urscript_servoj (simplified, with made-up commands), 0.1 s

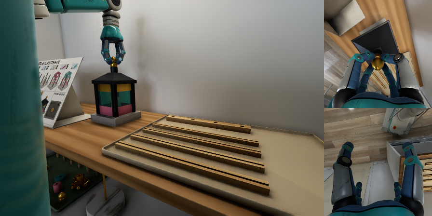R joints 107 78 -68 120 121 -99 10, 354 -246 1051, 0 0 -100, 50 86 0, 126, tips 0 -73 123, 72 0 123, 0 72 123, -72 0 123. L joints 81 102 -63 64 -80 108 22, 368 677 1046, 0 0 -100, 78 63 0, 23, tips 0 17 123, 18 0 123, 0 -20 123, -19 0 123. Torso joints 343. Base. Head 51 12. Camera 136 73 986, 61 76 -21, 78 -63 0
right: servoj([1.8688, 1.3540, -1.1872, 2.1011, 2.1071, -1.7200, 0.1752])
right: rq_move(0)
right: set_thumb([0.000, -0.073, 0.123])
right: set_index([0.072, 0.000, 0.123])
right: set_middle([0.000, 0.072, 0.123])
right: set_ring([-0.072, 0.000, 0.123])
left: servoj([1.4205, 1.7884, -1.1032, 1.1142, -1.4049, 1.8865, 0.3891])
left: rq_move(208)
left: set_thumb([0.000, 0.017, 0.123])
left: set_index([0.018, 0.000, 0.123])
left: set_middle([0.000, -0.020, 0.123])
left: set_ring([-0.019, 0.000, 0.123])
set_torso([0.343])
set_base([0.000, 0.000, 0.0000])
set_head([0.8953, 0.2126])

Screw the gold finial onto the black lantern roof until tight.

right: servoj([1.8660, 1.3536, -1.1887, 2.1030, 2.1046, -1.7172, 0.1755])
left: servoj([1.4656, 1.7955, -1.1713, 1.1249, -1.3895, 1.8697, -0.0644])
left: rq_move(241)
left: set_thumb([0.000, 0.011, 0.120])
left: set_index([0.006, 0.000, 0.118])
left: set_middle([0.000, -0.007, 0.118])
left: set_ring([-0.006, 0.000, 0.117])
set_torso([0.344])
set_base([0.000, 0.000, -0.0002])
